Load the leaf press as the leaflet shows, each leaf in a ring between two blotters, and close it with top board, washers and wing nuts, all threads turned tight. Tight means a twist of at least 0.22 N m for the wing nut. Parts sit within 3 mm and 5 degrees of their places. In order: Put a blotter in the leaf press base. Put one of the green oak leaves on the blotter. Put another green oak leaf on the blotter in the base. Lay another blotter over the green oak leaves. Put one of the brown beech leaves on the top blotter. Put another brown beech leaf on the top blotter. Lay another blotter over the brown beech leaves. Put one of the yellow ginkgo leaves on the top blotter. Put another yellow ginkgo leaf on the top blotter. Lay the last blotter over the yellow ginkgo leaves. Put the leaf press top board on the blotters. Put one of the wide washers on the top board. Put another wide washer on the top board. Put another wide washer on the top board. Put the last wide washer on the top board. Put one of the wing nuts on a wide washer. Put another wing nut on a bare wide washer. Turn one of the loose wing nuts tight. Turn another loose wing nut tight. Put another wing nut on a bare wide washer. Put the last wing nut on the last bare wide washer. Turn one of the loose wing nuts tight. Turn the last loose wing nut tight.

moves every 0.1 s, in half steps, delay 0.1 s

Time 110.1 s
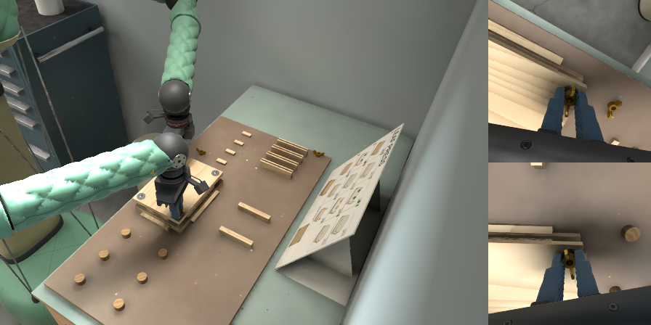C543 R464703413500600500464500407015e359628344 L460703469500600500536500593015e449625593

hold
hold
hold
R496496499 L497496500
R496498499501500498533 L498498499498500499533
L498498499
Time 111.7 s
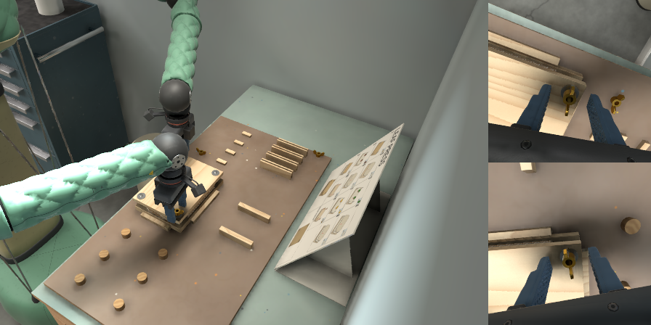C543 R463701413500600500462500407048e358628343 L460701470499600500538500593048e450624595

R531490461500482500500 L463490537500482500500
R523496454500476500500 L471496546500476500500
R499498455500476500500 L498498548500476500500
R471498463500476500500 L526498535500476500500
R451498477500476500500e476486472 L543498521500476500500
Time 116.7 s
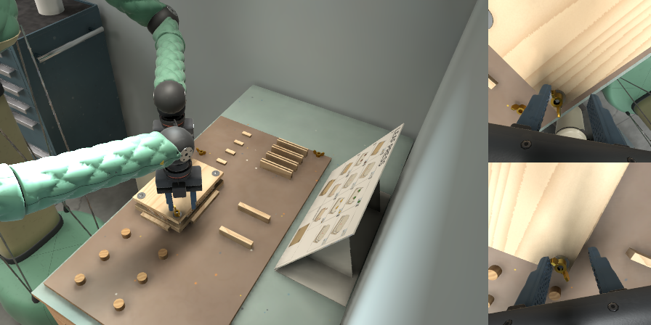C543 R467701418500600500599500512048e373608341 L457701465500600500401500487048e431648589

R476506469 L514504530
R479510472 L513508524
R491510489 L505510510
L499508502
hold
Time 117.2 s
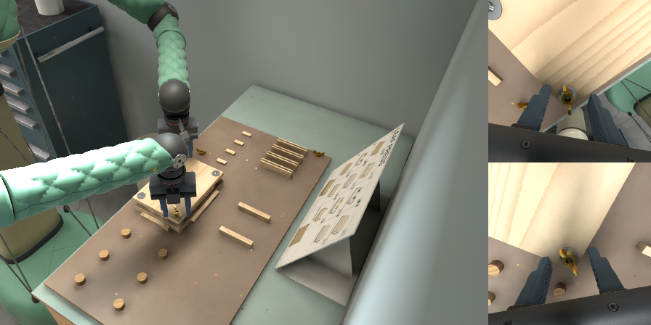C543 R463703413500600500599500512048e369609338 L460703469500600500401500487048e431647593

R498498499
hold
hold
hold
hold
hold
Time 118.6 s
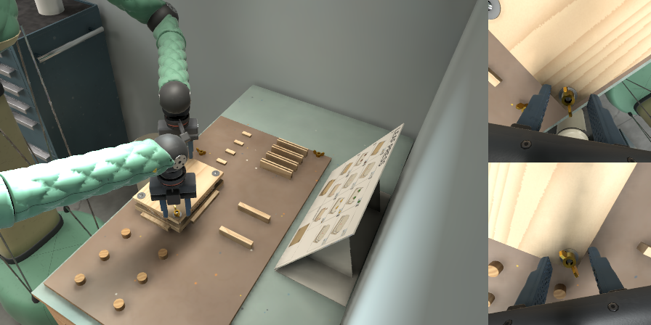C543 R463704414500600500599500512048e369609338 L460704470500600500401500487048e431647593

R497498500500500500473 L498496499500500500467
hold
L497496500
R497496500500504500500 L497496500500504500500
R497496500500524500500e505506507 L497496500500524500500
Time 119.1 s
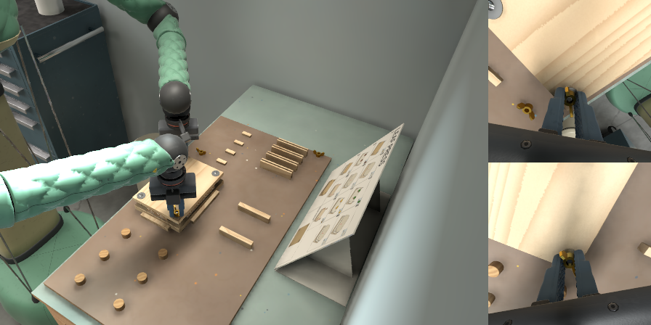C543 R463704414500600500599500511014e369610338 L460704470500600500401500487014e431647593

R497496500500548500500 L497496500500550500500
R497496500500570500500 L497496500500572500500
R497496500501584498500 L497496500500584500500
R497496500501588498500e491530514 L497496500500588500500
R497496500500590500500 L497496500500592500500
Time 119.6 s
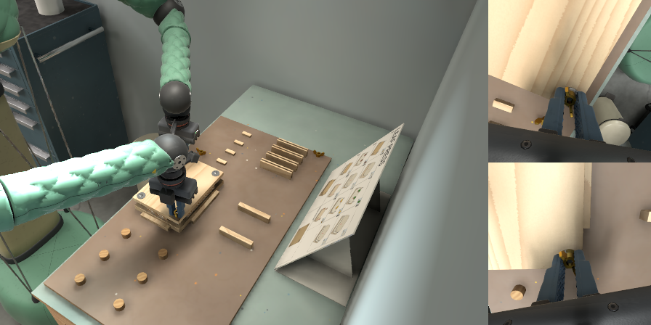C543 R463704414500600500588500453014e366615339 L460704470500600500411500546014e438639594

R497496500500590500500 L497496500500590500500
R497496500500584500500 L497496500500584500500
R497496500500554500500 L497496500501556498500
hold
R497498500501506498500
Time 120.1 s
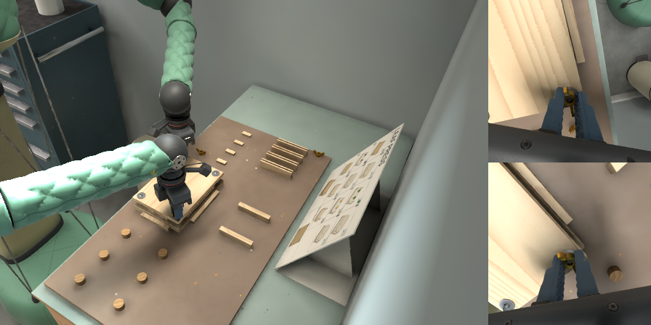C543 R463704414500600500551500414015e363621341 L460704470500600500449500586015e443633594

hold
hold
R497498500500502500532 L497496500500502500531
hold
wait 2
R498496499
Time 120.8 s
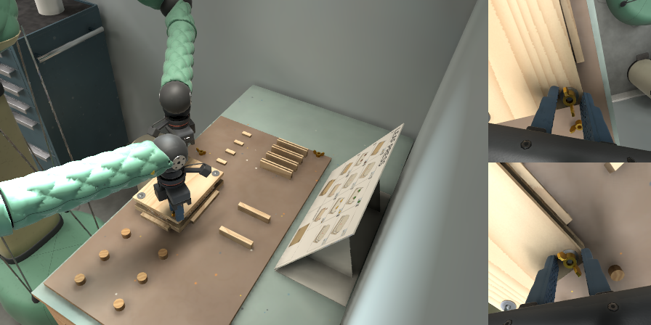C543 R463704414500600500550500413042e363621341 L460704470500600500449500586040e443633594

hold
R497492500 L498494499
R496470505500504500500 L501472498500502500500
R498448514500508500486e517482501 L512450502500504500500
R504446545500518500500e531490519 L543446508500508500500
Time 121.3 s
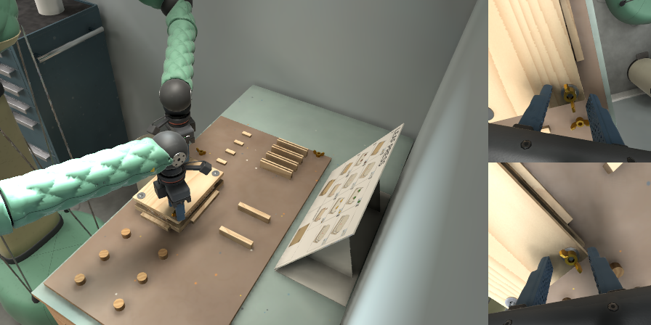C543 R463700414500600500548500412047e363621341 L461700470500600500450500587046e444632594

R508462577500530500500e542510543 L575458514500514500487
R511482598500538500500e545528562 L598476517500518500500
R513496600500538500500e543532570 L604492520500518500500
R509506601500540500500e542536575 L607502519500518500500
R508506596501540498500 L604502517498520499500
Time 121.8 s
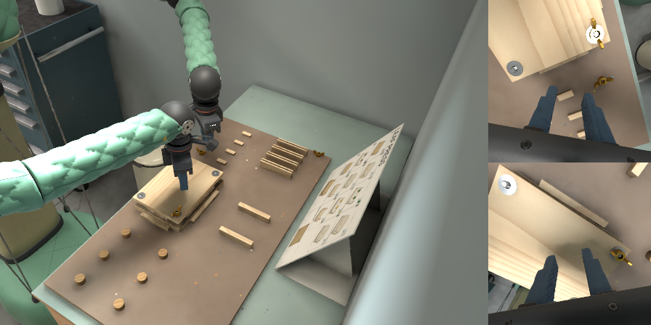C543 R466695435500600500522500402033e371623350 L482694474499600500462500593033e449624595

R508508599501540498500 L605502515500520497500
R508506599501540498500 L606500517500520497500
R511506598500538500500 L605502518501520498500
R511508598500538500500e536526591 L605504521500518500500
R510508597498538499500e534524589 L602504518498518499500
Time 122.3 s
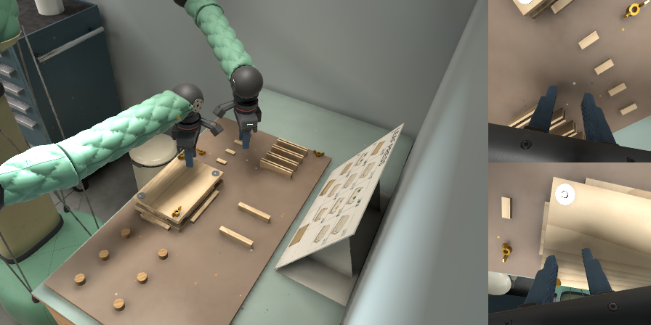C543 R470698463500600500483500401033e381633373 L513696479499600500481500598033e455619590

R508510596498540499500e529526593 L605502518500520497500
R508514596501538498500e527528596 L605502518500520497500
R509518586501534498500 L604502517501518498500
R505528565501526498500 L602504518501518498500
R502530544500518500500 L604502517500520497500
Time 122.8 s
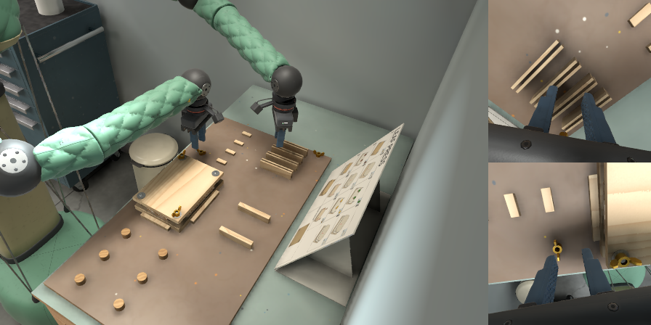C543 R472702484500600500455500411033e385639390 L538698484499600500496500600033e460617583

R500520518 L601504517500518497500
R498504506500502497500 L592506515501518498500
R497498497 L585510514501516498500
L578514513500514497500
R497496500500500500500 L559524511500512497500
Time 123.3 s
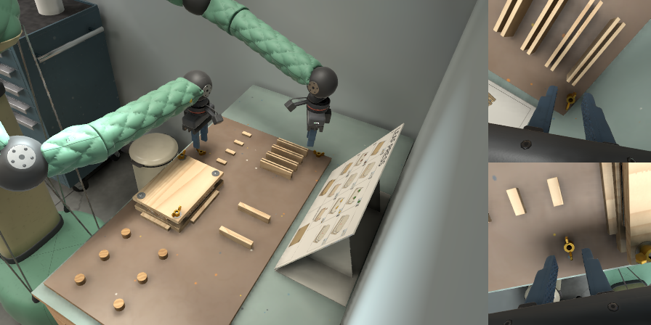C543 R473706488500600500450500413033e385642397 L563701488499600500512500599033e466615568

L535528508501508498500
L516520503
L503504500
hold
hold
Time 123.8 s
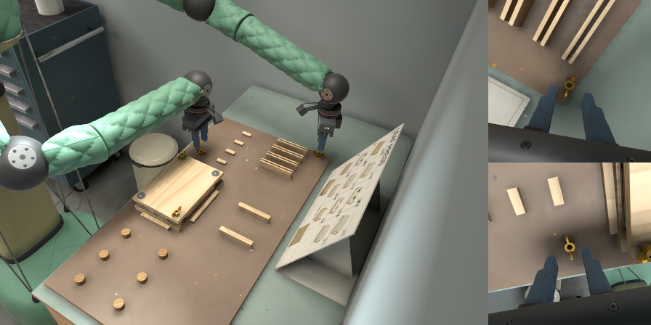C543 R473706489500600500450500413033e385642397 L571706490500600500517500599033e468616558

hold
hold
hold
R498498499
hold
hold
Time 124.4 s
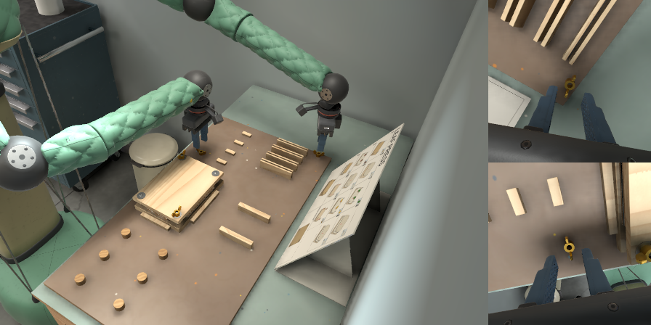C543 R473706488500600500450500413033e385642397 L571706489500600500517500599033e468616558

hold
R496518499 L497516500
R497540497 L497538500
R497552500 L496550499
R500544500 L496544499
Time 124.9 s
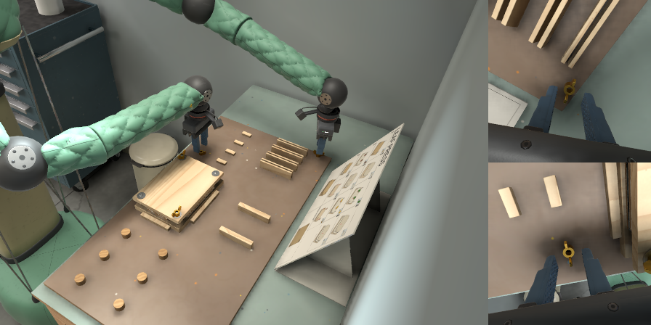C543 R473712488500600500450500413033e384643398 L571712490500600500517500599033e467617556

R497526500e504500519 L494526500
Re508496512 L496508502
R497496500
hold
hold
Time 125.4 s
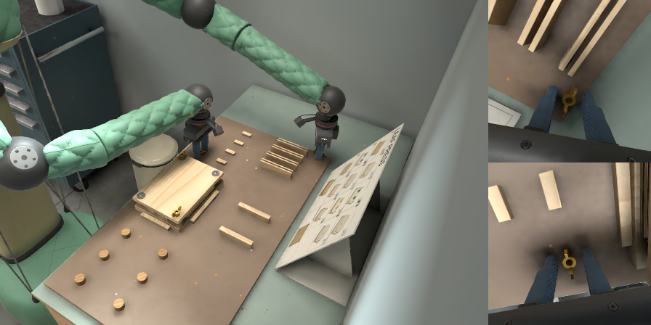C543 R473717488500600500450500413033e383645400 L571717490500600500517500599033e467620552

R497498500500500500468 L496496499498500499468
hold
L497496500500500500500
hold
hold
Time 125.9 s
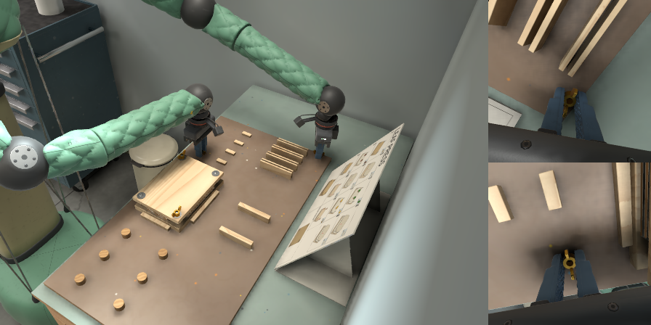C543 R473717488500600500450500413015e383645400 L571717490500600500517500599015e466620552

hold
R498490499 L494490500
R497466497 L493468499500498500500
R495440496500498500500 L487444497500494500500
R489418488500488500500 L471434488500482500500
R481412476500476500500e516464459 L449440480500470500500
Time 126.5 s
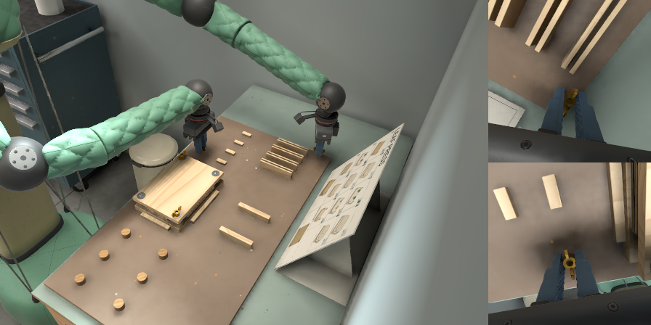C543 R473711488500600500450500413015e384643398 L570712489500600500515500599015e467619556

R476428464502466501500e513462451 L438456474500462500500e496500520
R474448457502462501500 L437466473500460500500
R472470458499460502500 L437478473499460502500
R474480460499460502500 L438484474499462502500
R473486461500460500500 L440484475499462502500
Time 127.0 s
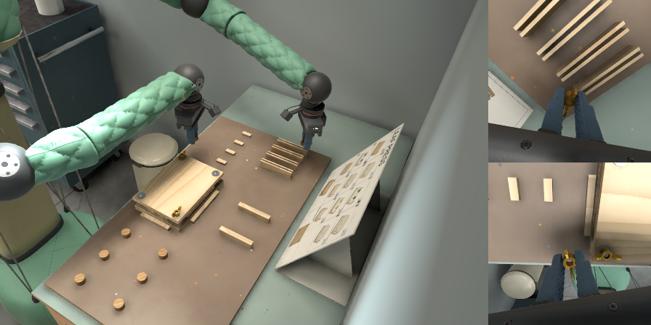C543 R468696479500600500477500403015e384636384 L556702483501600500484500599015e464618568

R474488457500458500500 L437486473500460500500
R471492460500460500500 L438486474500462500500
R471492460502460501500e497474461 L438484474500462500500
R472492458500460500500 L437484476500462500500
R474490460500460500500 L435484474500462500500
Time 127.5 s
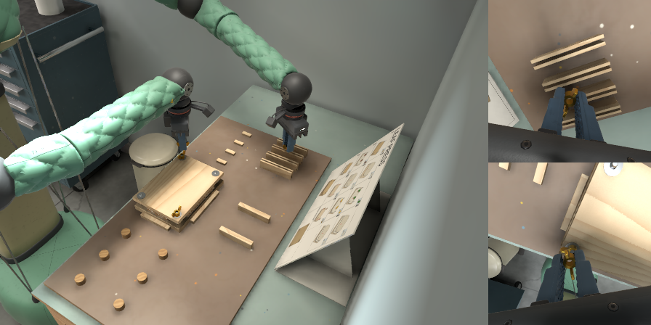C543 R461694469500600500513500401015e381630371 L541699477501600500451501587015e460622574

R471494460499460502500 L435486474500462503500
R472492458499460502500 L438486474500462503500
R472492458500460500500 L438486474500462500500
R472492458500460500500 L438486474500462500500
R471492460500460500500 L437484473500460500500
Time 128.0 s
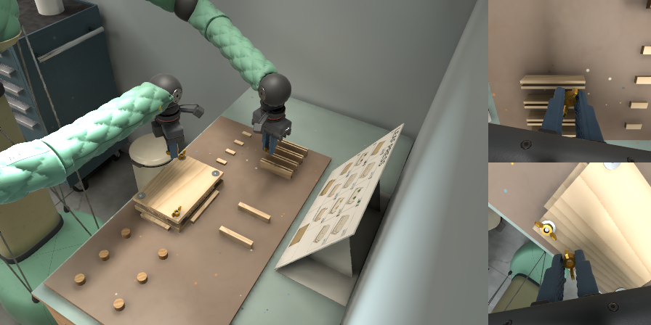C543 R454692458500600500550500414015e377623357 L524696469501600500423501563015e456627577

R471494460500460500500 L437486473500462500500
R471494460500460500500 L435484474500462500500
R475492458500460500500e490470465 L437486476500462500500
R473492461502460501500 L438486474500462500500
R474492460500460500500 L438486474500462500500
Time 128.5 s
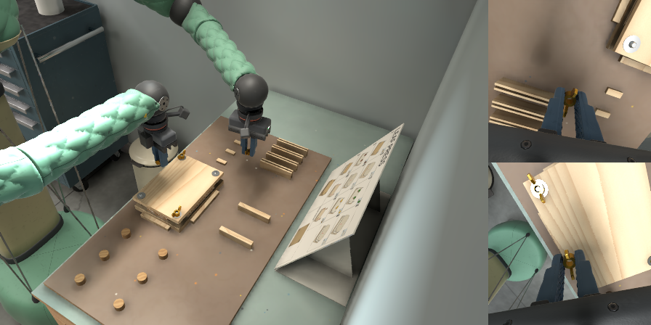C543 R448691448501600500576500434015e373618348 L509693463501600500407501536015e453631577

R474492460500460500500 L438488474500462503500
R472494458499460502500 L437488476500462500500
R471496460499462502500 L440490475500462500500e490524478
R471494460500460500500 L440492475500464500500
R471496460500460500500 L451496480500470500500
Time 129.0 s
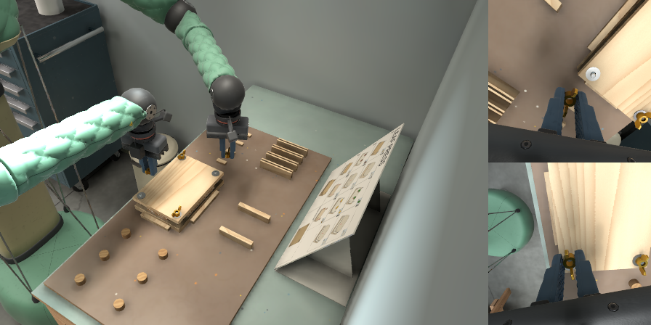C543 R442690438500600500594500465015e368611339 L494691457501600500400501503015e449637575

R473498461500462500500 L463502485500478500500
R479502466500470500500 L480504493
R484506476500476500500e492486488
Re500490494 L497496500500500500500
R495500496500496500500
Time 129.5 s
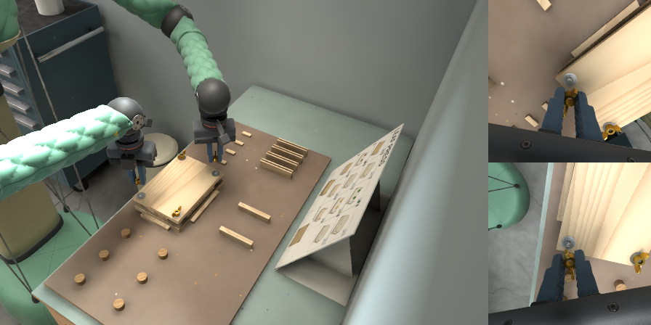C543 R436691429500600500600500494015e363606332 L487691454500600500401500486015e446641574

hold
hold
R496520502 L497520497
R495544503 L498544496
R495548503 L497550497
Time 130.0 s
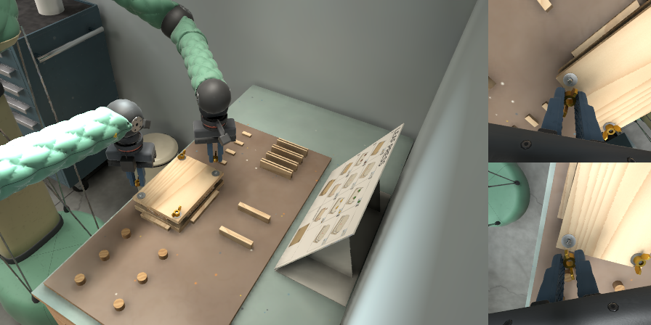C543 R436693429500600500600500496015e363606331 L487692454500600500401500486015e446641574

R499534502 L498534499
R499522502 L497522500
R496518502 L497516500
R496510499 L497508500
R497502500500506500500 L498502499500504500500
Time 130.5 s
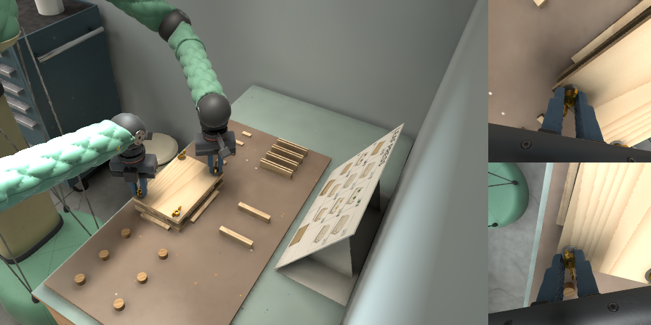C543 R436702430500600500600500496015e362611334 L487702453500600500401500486015e444644573

R497500497500532500500 L498498499500532500500
R496498499500562500500 L498498499500564500500
R496498499500590500500e478542510 L498498499500590500500
R496498499500606500500 L498498499498606499500
R496498499500616500500 L498498499498616499500
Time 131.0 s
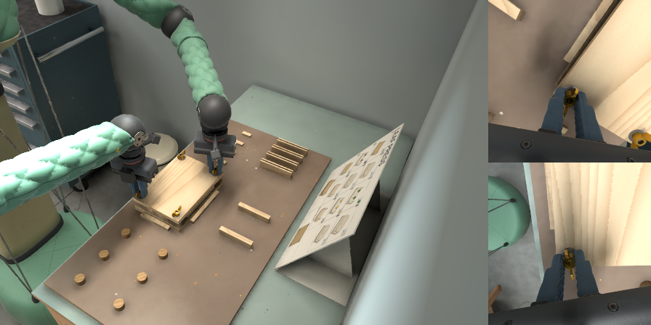C543 R436703430500600500587500451015e357619335 L487703453500600500406500533015e449638574

R496498499500616500500e472556518 L498498499500616497500
R496498499500618500500 L498498499501618498500
R496498499500616500500 L498498499501616498500
R496498499501618498500e468556528 L498498499498618499500
R496498499501608498500 L498496499498608499500
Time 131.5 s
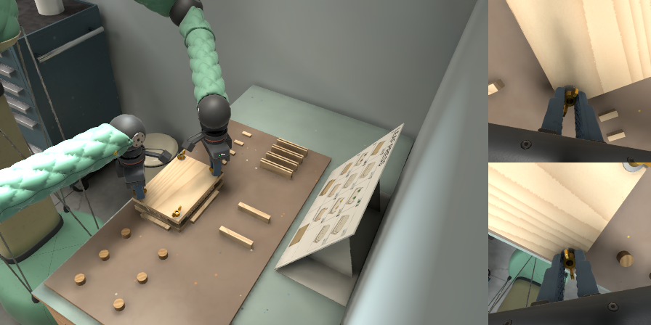C543 R436703430500600499512499401015e350631339 L487703453500600500470500595015e455629575

R497494500500572500500 L498494499500572500500
R497492500 L498492499
L498490499498506499500
hold
hold
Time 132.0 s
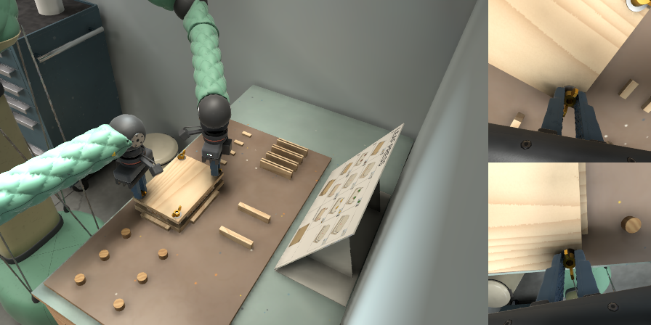C543 R436703430500600500462500407015e346638342 L487703453500600500521500598015e458624575

R496496499 L498494499
R496498499500500500533 L498498499500500500533
hold
hold
L498498499
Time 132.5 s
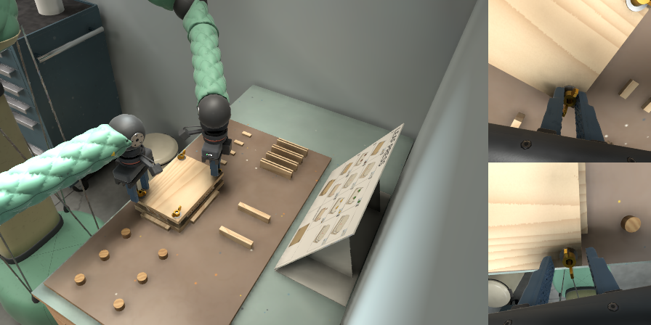C543 R436703430500600500462500407048e345638342 L487703453500600500521500598027e458624575

hold
hold
R499496502 L497494500
R499486507 L497484495
R497476513 L498474487
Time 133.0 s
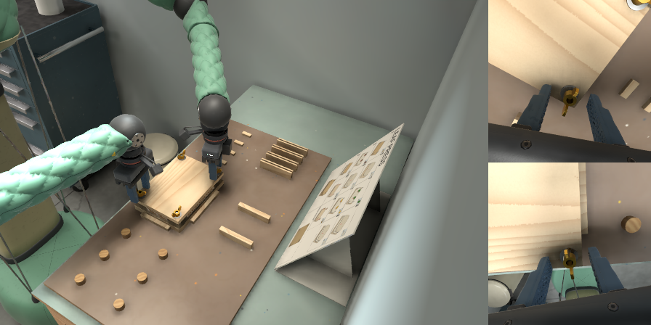C543 R436702430500600500462500407048e346638342 L487702453500600500521500598048e458624575

R481480526500490500500 L518478476500492500500
R465490538500482500500 L537488466500482500500
R473498548500476500500e521500512 L529496456500478500500
R497498547501476498500e536496520 L504498451501478498500
R524498536500474500500 L475498458501478498500
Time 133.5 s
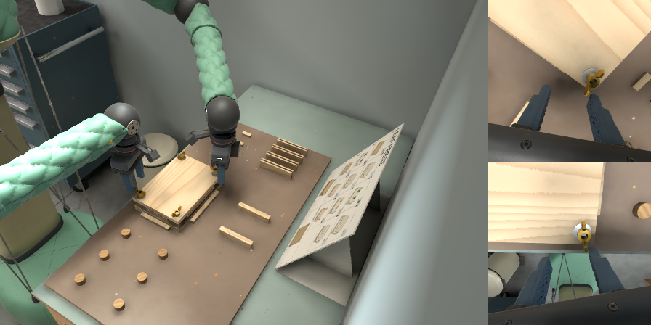C543 R432700439500600500477500403049e350637345 L492700444500600500507500600048e460626566

R543496521500476500500 L455496473500478500500
R551496496500476500500 L443496496498478499500
R543496476501476498500 L446496517498478499500
R518496460501476498500 L466498537500478500500
R493496452500476500500 L493498546502476501500
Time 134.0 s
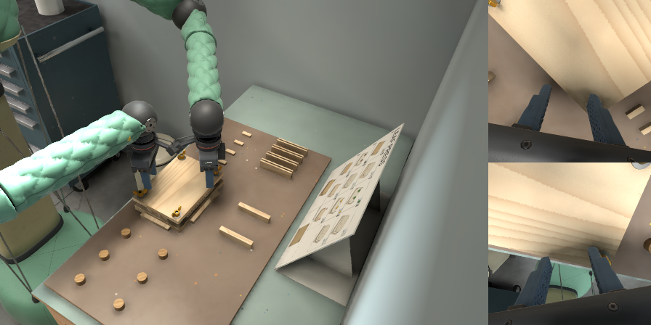C543 R442700439500600500496500400048e357634347 L482700443500600499490501599047e458629566

R462498455500474500500 L524498546502476501500
R443498468500474500500 L547498537500478500500
R432500490500476500500e472488468 L564498517500478500500
R436500511500476500500 L561498496500478500500
R457498532500476500500 L541496470500478500500
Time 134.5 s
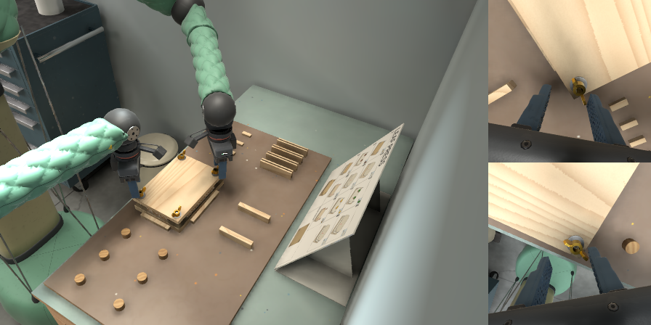C543 R431700432500600500518500402048e350630338 L492700451500600500470500595048e456628573

R481498544500476500500 L521496457501478498500
R511498546500476500500 L488496453501478498500
R534496537500476500500 L464498459501478498500
R547496516500476500500 L447498479498478499500
R548496493500476500500 L445496500498478499500
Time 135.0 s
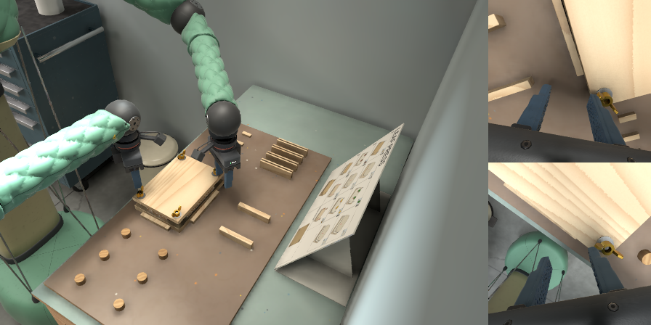C543 R433700442500600500539500408048e356629342 L492700442500600500452500588048e457632563

R530498468500476500500 L458496528500478500500
R509496452500474500500e498470475 L478496544500478500500
R480498444500474500500e478470461 L509500555500478500500
R457498448500476500500e465474458 L534500552500478500500
R442500467500478500500 L551498535502478501500
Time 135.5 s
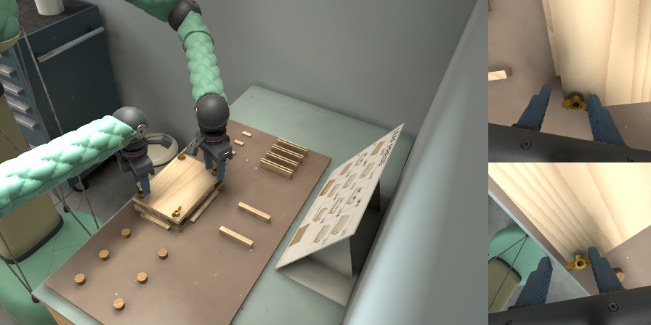C543 R436700433500600500558500418048e357623338 L487700450501600499436501577047e453634571

R435500487500476500500 L557498517502476501500
R452498517500476500500 L544498485500478500500
R469498537500476500500 L528498464501478498500
R497498550500476500500 L503496450501478498500
R521498549500476500500 L477496449500478500500
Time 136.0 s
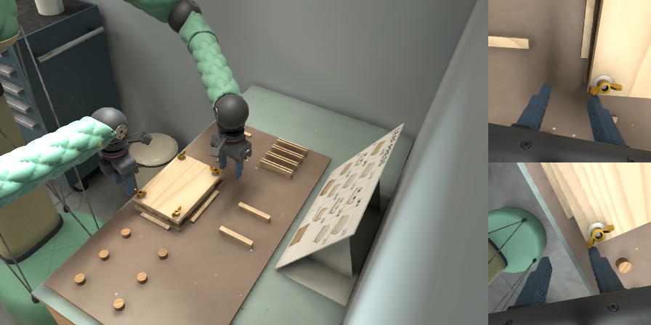C543 R425700434500600500574500433048e352621333 L498701449500600500421500562048e454633569

R538498532500476500500 L459496465498478499500
R545496512500474500500 L448496485498478499500
R538496480500476500500 L452498517500478500500
R523496457501476498500e506470484 L464498540500478500500
R500496438501476498500 L491498558500478500500
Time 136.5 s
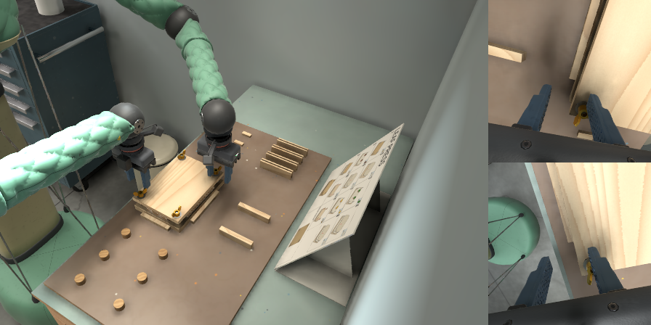C543 R434701437499600500587501450047e361619339 L489700446500600500411500545047e451638566

R479496432500474497500 L512498563500478500500
R459498450498476499500 L534498550500478500500
R449500467500476500500 L547498532501478498500
R450498500500476500500 L548498499501478498500
R460500526500476500500 L539496473500478500500
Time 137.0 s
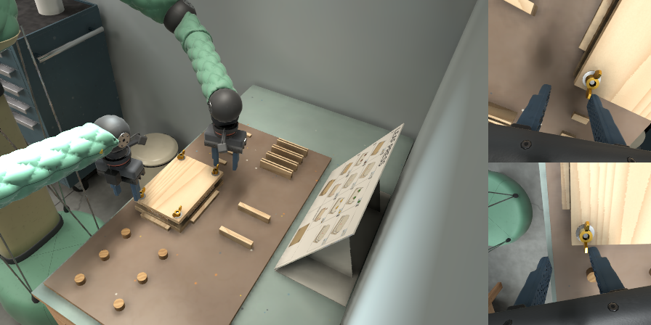C543 R427700426500600501596500471048e354613329 L495701457500600500404500527048e449637576

R478500547499476502500 L519496453500478500500
R500498555499476502500 L495496446500478500500
R525496545500476500500 L469498456500478500500
R538496527500476500500e548488527 L454498474500478500500
R542498494500476500500e534478513 L448498506501478498500
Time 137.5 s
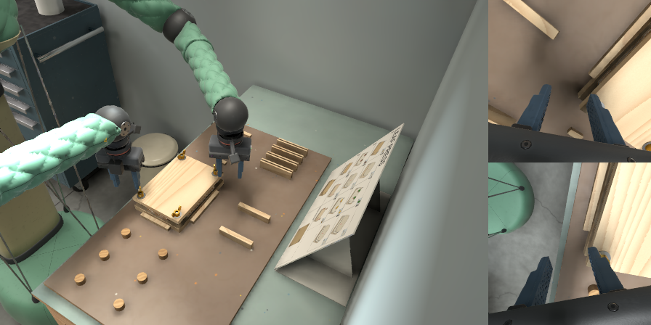C543 R427701436500600500600500492048e360613334 L496701447500600500400499507047e449641565

R538496467500474500500 L453496531500478497500
R521496444501476498500 L475496552500478500500
R502496439501478498500 L491498558499478502500
R493498455500486500500 L499498541
R497500482500494500500 L497500516e503496503
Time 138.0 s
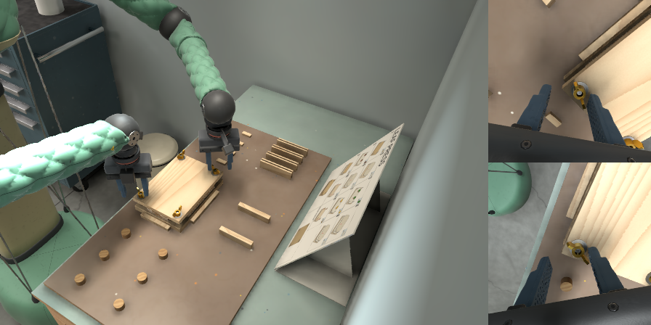C543 R433701426500600500599500512048e361607331 L490701457500600500401500488048e444643574

R508506515 L487504484
R517508530 L480508470
R514510527 L481510473
R505510510 L491508489501498498500
hold
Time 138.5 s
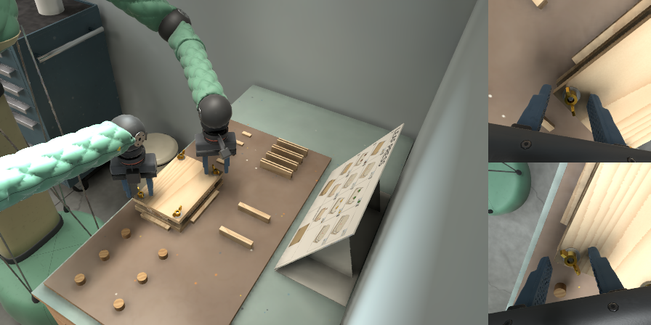C543 R436704430500600500599500513048e364609334 L487704453500600500401500487048e444644572

hold
R496496499 L497496500
hold
hold
hold
L500498500
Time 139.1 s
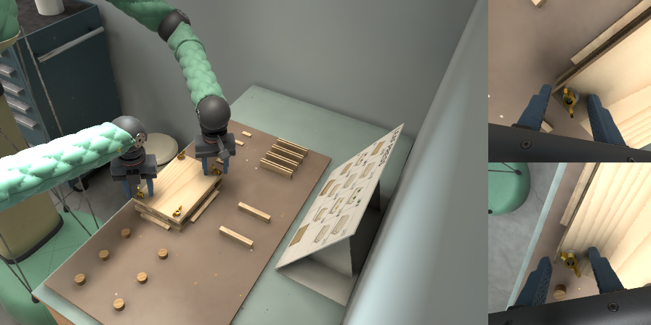C543 R436704430500600500599500513048e364609334 L487704453500600500401500487048e444644572

hold
hold
hold
R498498499 L496496502
R498498499500500500460 L495496503500500500460
R498498499500500500460 L496498505500500500460
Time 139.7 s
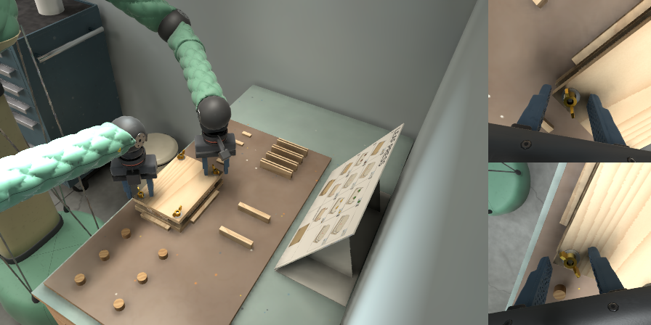C543 R436704430500600500599500513048e364609334 L487704454500600500401500487048e444644573

R498496499500500500460 L497498500500500500460
R498496499500500500464
L497496497500500500473
hold
R496498499500504500500 L497496500500504500500
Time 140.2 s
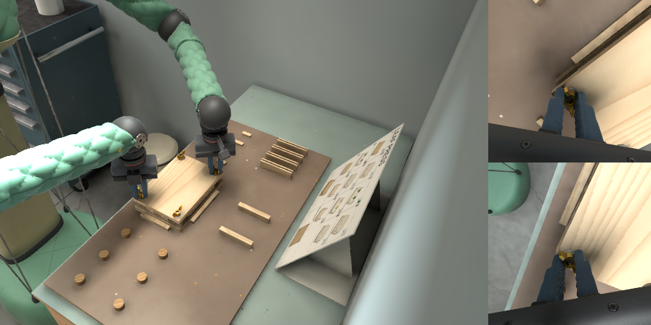C543 R436704429500600500599500514014e364609334 L487704454500600500401500487014e443644573

R496498499500524500500 L497496500500526500500
R496498499500550500500e490522505 L497496500500550500500
R496498499500572500500 L497496500500570500500
R496498499500584500500 L497496500500584500500
R496498499500588500500 L497496500500590500500
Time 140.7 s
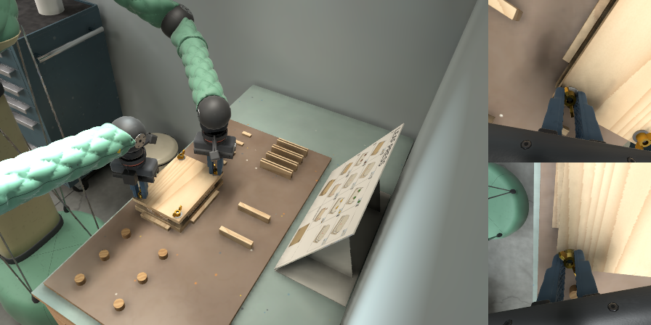C543 R436704429500600500597500475014e361612334 L487704454500600500403500525014e446641574

R496498499500588500500e480540512 L499496502500590500500
R496498499500590500500 L499496502500592500500
R497498500500586500500 L499496502501586498500
R497498500500558500500 L500496500500558497500
L498496499500526500500
